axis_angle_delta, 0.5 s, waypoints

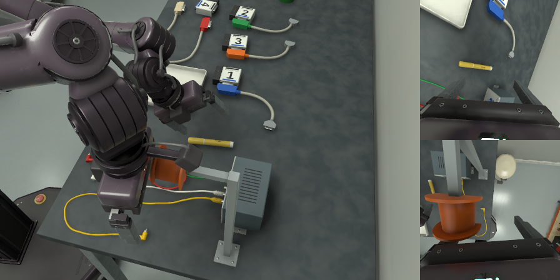R 593 -194 288, 0 0 -100, 0 -100 0, 110. L 655 104 124, 51 18 -84, 84 9 53, 110. Camera 728 -430 787, -6 58 -81, 100 9 -1

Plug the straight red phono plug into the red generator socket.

right position: -1.1 0.1 0.0; rotation: -0.34 -0.92 -0.18 0.1
left position: -1.0 -1.7 -1.6; rotation: -0.11 0.99 0.04 7.7; gripper: 7.0
